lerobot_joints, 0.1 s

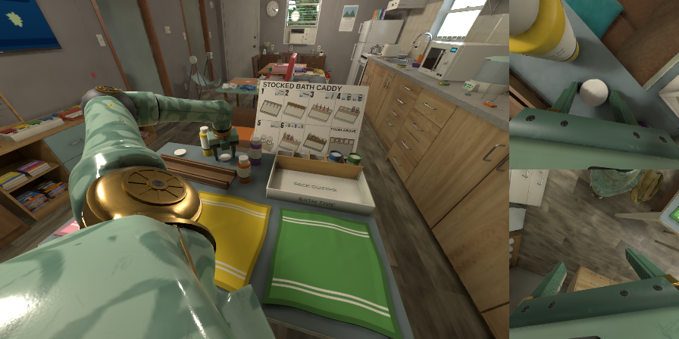R joints 141 62 -101 117 -109 129 -170, 400 -286 238, 0 0 -100, 0 100 0, 110. L joints 70 105 -76 92 106 -80 -85, 325 689 18, 6 24 -97, 98 -18 2, 60. Torso joints 257. Base. Head 62 38. Camera 141 77 434, 37 70 -61, 88 -47 0
{"right_j1.pos": 140.9, "right_j2.pos": 62.0, "right_j3.pos": -101.3, "right_j4.pos": 117.3, "right_j5.pos": -108.7, "right_j6.pos": 128.9, "right_j7.pos": -169.7, "right_grip.pos": 100, "left_j1.pos": 70.0, "left_j2.pos": 104.9, "left_j3.pos": -76.0, "left_j4.pos": 92.3, "left_j5.pos": 106.4, "left_j6.pos": -79.8, "left_j7.pos": -85.4, "left_grip.pos": 54, "t1.pos": 256.9, "forward.pos": 0.0, "left.pos": 0.0, "turn_left.pos": 0.0, "pan.pos": 62.1, "tilt.pos": 37.9}

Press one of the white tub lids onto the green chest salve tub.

{"right_j1.pos": 140.9, "right_j2.pos": 62.0, "right_j3.pos": -101.3, "right_j4.pos": 117.3, "right_j5.pos": -108.7, "right_j6.pos": 128.9, "right_j7.pos": -169.7, "right_grip.pos": 100, "left_j1.pos": 70.0, "left_j2.pos": 104.8, "left_j3.pos": -76.1, "left_j4.pos": 92.2, "left_j5.pos": 106.4, "left_j6.pos": -79.7, "left_j7.pos": -85.5, "left_grip.pos": 54, "t1.pos": 256.9, "forward.pos": 0.1, "left.pos": -0.1, "turn_left.pos": 0.0, "pan.pos": 62.0, "tilt.pos": 37.9}
